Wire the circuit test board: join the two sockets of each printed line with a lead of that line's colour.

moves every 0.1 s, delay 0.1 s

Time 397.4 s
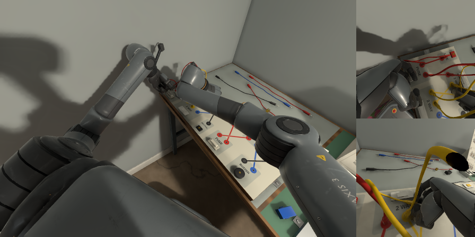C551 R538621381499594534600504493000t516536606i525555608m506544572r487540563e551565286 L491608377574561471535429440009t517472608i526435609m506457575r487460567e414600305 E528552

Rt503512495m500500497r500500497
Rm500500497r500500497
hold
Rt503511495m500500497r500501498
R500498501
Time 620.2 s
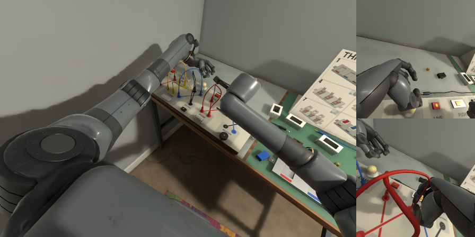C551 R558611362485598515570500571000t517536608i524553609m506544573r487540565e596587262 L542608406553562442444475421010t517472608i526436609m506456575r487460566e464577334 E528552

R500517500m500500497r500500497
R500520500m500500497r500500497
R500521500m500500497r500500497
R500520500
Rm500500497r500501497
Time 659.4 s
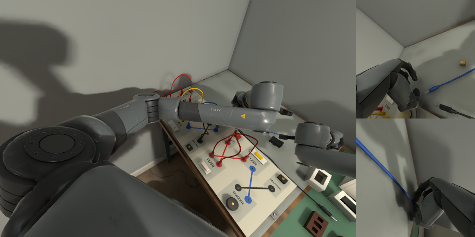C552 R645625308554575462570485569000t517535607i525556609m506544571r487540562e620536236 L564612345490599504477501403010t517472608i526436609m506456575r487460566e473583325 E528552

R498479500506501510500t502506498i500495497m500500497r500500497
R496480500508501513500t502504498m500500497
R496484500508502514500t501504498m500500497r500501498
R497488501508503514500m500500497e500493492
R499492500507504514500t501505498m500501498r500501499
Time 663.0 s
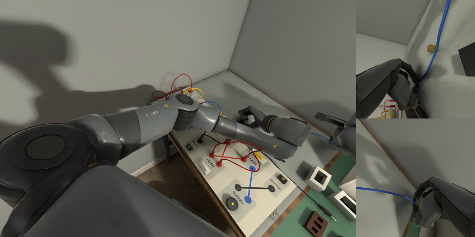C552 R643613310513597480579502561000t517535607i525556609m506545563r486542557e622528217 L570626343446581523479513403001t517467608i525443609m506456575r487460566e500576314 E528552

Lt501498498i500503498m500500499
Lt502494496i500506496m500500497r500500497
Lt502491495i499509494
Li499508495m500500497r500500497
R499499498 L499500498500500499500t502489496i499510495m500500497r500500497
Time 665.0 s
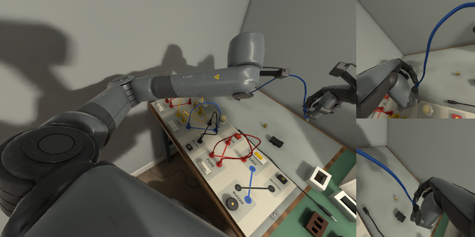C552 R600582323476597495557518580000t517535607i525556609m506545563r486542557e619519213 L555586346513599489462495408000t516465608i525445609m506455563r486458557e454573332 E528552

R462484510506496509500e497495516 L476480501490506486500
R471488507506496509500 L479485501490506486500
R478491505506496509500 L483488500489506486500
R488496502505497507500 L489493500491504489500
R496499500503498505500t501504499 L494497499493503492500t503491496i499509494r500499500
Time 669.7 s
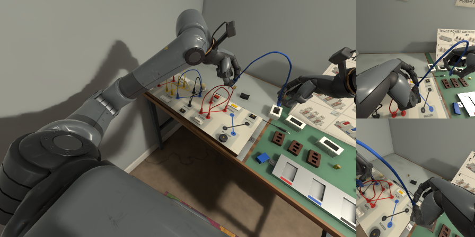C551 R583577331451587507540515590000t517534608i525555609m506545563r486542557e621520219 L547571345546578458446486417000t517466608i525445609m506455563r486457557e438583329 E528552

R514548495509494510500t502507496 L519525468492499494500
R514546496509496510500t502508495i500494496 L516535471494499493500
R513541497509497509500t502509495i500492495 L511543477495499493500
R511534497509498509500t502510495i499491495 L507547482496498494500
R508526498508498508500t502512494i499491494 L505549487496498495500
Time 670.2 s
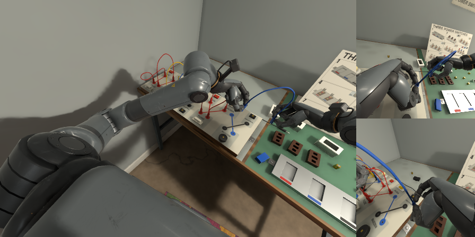C551 R590600330435575515530506595000t517535608i525555609m506545563r486542557e624531215 L556588330555567450446483418000t517466608i525445609m506455563r486457557e438596320 E528552

R506520498507498508500i499490494 L503548491497499495500
R503512499507499507500 L501540496498499496500
R501506499506500505500t502509496i499493496 L500529499499499497500i499506496
Rt502506497i499495497 L500516499i499505497
R500501500 L500506499
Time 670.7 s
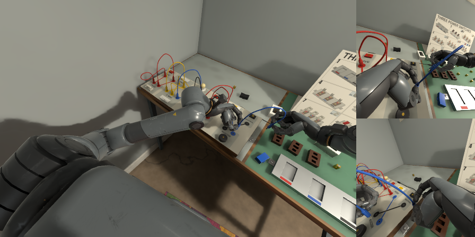C551 R592607329427564523528498596000t516535608i525555609m506545563r486542557e626544213 L558608326561560449446484417000t517466608i525445609m506455563r486457557e432606307 E528552

R500501501500499500500
R500501500
hold
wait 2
L500500501
R500501501 L501500502
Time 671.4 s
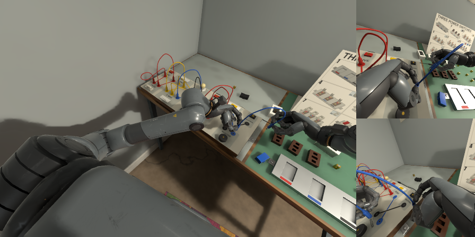C551 R592607329426564523528498596000t516535608i525555609m506545563r486542557e626544213 L558609326561560449446484417000t517466608i525445609m506455563r486457557e432607306 E528552

hold
hold
hold
L502509501500500499500i499506496
L504516502t501494498
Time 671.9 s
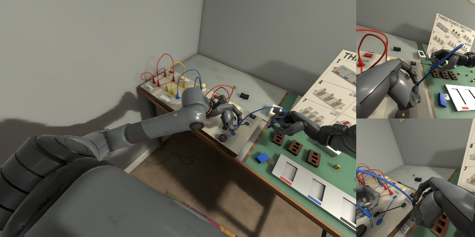C551 R592607330426564523528498596000t516535608i525555609m506545563r486542557e626544213 L558608327561560449446484417000t517466608i525445609m506455563r486457557e433607307 E528552

L502515502
L500511501
L498508500
L497506501
L498505502
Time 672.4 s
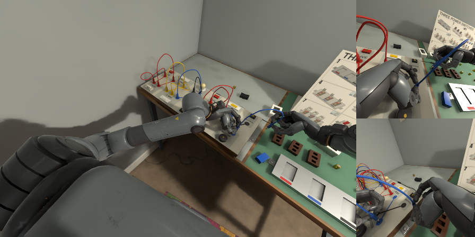C551 R592607330426564523528498596000t516535608i525555609m506545563r486542557e626544213 L559614327561560449446484417000t517466608i525445609m506455563r486457557e432608305 E528552

L499504501501500501500
L499503501505500505500
L499501501509500509500
L499500501510499510500
L499500501509500509500
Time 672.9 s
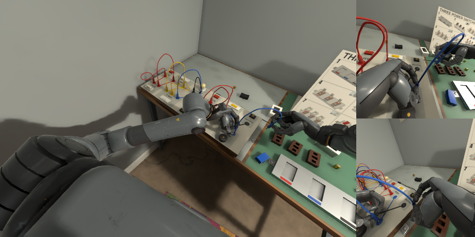C551 R592607330426564523528498596000t516535608i525555609m506545563r486542557e626544213 L558616328557568453447486416000t517466608i525445608m506455563r486457557e433607306 E528552

L500501500506500506500
L500501500
hold
Lt502494497
hold
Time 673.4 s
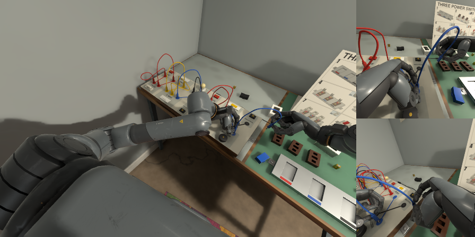C551 R592607330426564523528498596000t516535608i525555609m506545563r486542557e626544213 L557616329550576460449489415000t517466608i525445608m506455563r486457557e435606309 E528552

hold
hold
L500502500
hold
hold
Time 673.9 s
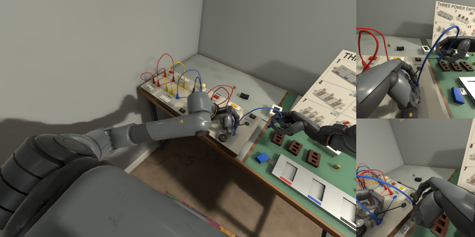C551 R592607330426564523528498596000t516535608i525555609m506545563r486542557e626544213 L557616329551576460449489415000t517466608i525445608m506455563r486457557e435606309 E528552

L500503500498500499500t502492496i500507496
L500505499497500498500t502488494i499510494
L500506499t502486493i499511493
L500507500t503484492i499513492
R501502500 L500507500500500500500t504481490i499515490
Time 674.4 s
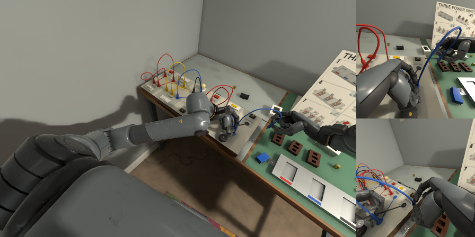C551 R592607330426564523528498596000t516535608i525555609m506545563r486542557e626544213 L557617328552574458449488415000t517466608i525445608m506455563r486457557e435606308 E528552

Rt503506497 Lt504479488i499517488
Lt505477486i499519486
Lt505475484i498521484
Lt506475484
hold
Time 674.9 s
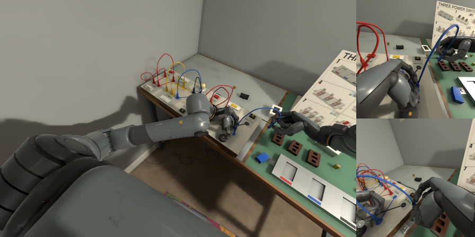C551 R593607330426564523528498596000t517534608i525555609m506545563r486542557e626545213 L557617328552574458448488415000t516466608i525446608m506455563r486457557e435607308 E528552

Lt506475483
Lt506477486i499519486
L500503500t502489494i499509494
L500502500t500501500i500501500
L500501500501500501500i500499500
L500500500502500502500t500502500i500498500
L500497499506500506500t500503500i500497500
L501495499509500510500t500504500i500494500m500501502r500501501
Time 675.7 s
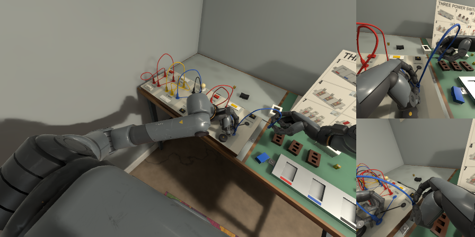C551 R593607330426564523528498596000t517534608i525555609m506545563r486542557e626545213 L557617328551576459449488415001t516467609i525445608m506455563r486457557e435606308 E528552

L502494499511500511500t501502499m500501505r500501505
L501495499511500511500t501500499m500500506r500501505
L501495498511500511500i500498501m500500506r500501505
L501495498511500512500m500500506r500501505e519487518
L501495499511500512500m500501505r500501504
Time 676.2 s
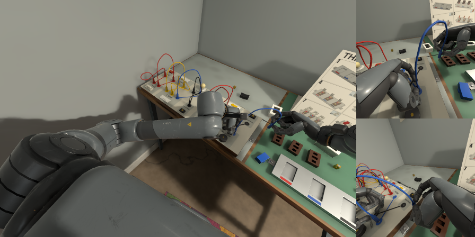C551 R593607330426564523528498596000t517534608i525555609m506545563r486542557e626545213 L557614328535591475451495413006t517470608i525439608m506456570r487458562e443602316 E528552

L502496499511500512500r500501503
L501498499507500508500
L500499499503500503500
hold
hold
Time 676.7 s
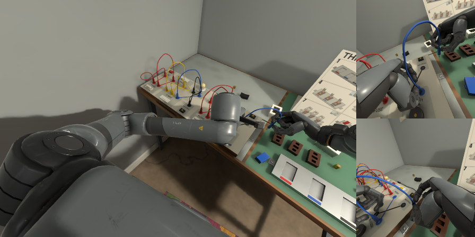C551 R593607330426564523528498596000t517534608i525555609m506545563r486542557e626544213 L557612328519598490451500413006t517469607i525438609m506457574r487460566e450597321 E528552

L501502499t501499500i500501500
R500501500 L502503499t500495500i499505500
Lt500495500
Li500505500
L500501500t500497500i499505500
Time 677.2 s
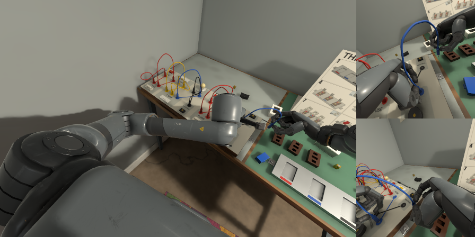C551 R593607330426564523528498596000t517534608i525555609m506545563r486542557e626544213 L558613328519598489451500413000t517466607i525442609m506457574r487460566e451598321 E528552

L500502500t500497500i499505500
L500503500t500497500i499505499
L500505500t500496500i500500499
L500509499t501496498i500506497
Rt501507496i499496498 L500511499t503487492i499515490m500500498r500500498
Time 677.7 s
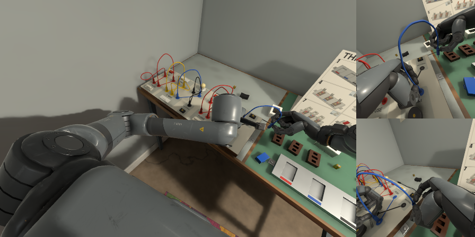C551 R593607330426564523528498596000t517534608i525555609m506545563r486542557e626544213 L558613328519598490451500413000t517463608i525446610m506457574r487460566e451598321 E528552

L500512500t504479486i498522483m500500497r500500497
L500513500t505476484i498524480m500500497r500500497
L499514502t506478487i498519485m500500497r500500497
L500513506t507481491m500500497r500500497
L500512508t507482493i499511492m500500497r500500497
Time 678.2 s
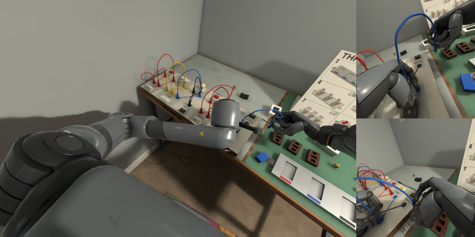C551 R593607330426564523528497596000t517535608i525556609m506545563r486542557e626545214 L558616327520598490450501413000t514456601i523459602m506456571r487460563e451599321 E528552

Lm500500497r500500497
Lm500500497
Li499510491m500500497r500499498
L500511509t507484492r500499498
L500506509t506490496i500503496m500500501r500500501
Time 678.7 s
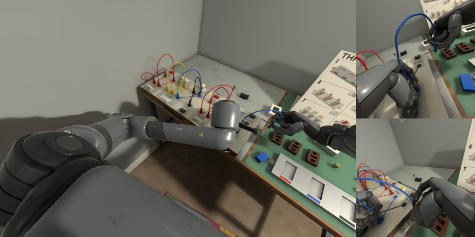C551 R593607330426564523528497596000t517535608i525556609m506545563r486542557e627545214 L559616327520597491450502413000t514455602i523461603m506456566r487459559e451599321 E528552

L499501509t503503503i501489503m500500506r500501505
L499500509t502512505i502480506m500499508r500502507
L499500507t502512505i502479506m500500506r500500506
L499498505499500500500t503510504i502480505m500500504r500500504
L499496502t503507503i501490502r500499502
